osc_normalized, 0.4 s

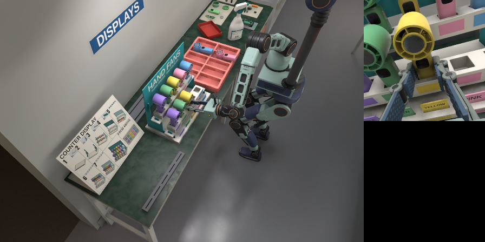R 377 522 102, 95 -3 -32, -3 -100 0, 34. Base. Camera -24 1387 1266, 27 -52 -81, -89 -45 0

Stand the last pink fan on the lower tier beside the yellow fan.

[0.000, 0.000, 0.000, 0.000, 0.000, 0.000, 0.34, 0.000, 0.000, 0.000]
